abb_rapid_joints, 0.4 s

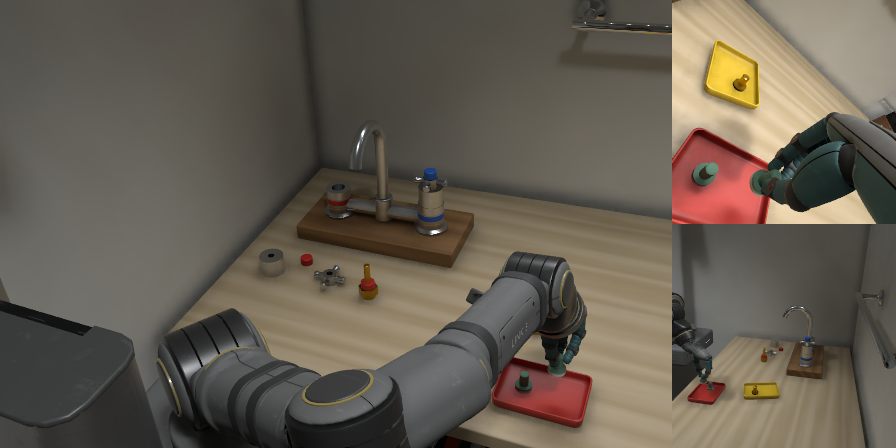R joints -55 -67 -91 119 -79 42 14, 353 -312 83, 0 1 -100, 95 -30 0, 5, tips 13 29 104, 17 48 106, 4 45 105. Torso joints 461. Base. Camera -385 -404 763, 74 40 -54, 43 -90 -8
MoveAbsJ [-55.2,-67.4,-91.2,118.8,-78.5,42.3,13.9], vmax, fine, tool0;
g_MoveTo 4.8;
Set_thumb [12.9,29.3,104.2];
Set_index [17.4,48.3,105.6];
Set_middle [3.7,45.2,105.0];
Set_torso [461.1];
Set_base [0.0,0.0,0.0];

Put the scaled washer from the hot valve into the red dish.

MoveAbsJ [-56.6,-68.3,-94.1,117.7,-81.0,40.4,14.1], vmax, fine, tool0;
g_MoveTo 0.0;
Set_thumb [14.9,36.3,102.2];
Set_index [17.4,41.3,103.6];
Set_middle [3.9,43.6,104.1];
